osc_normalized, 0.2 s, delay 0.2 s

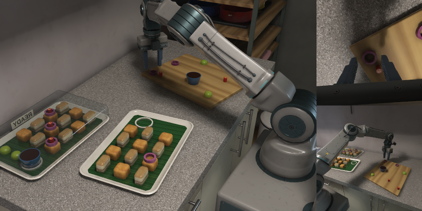R 674 -213 57, -1 -1 -100, -55 -83 1, 47. Camera -81 850 682, 48 -70 -53, -82 -57 0

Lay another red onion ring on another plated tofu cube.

[-0.019, 0.014, -0.102, 0.000, 0.000, 0.000, 0.20]
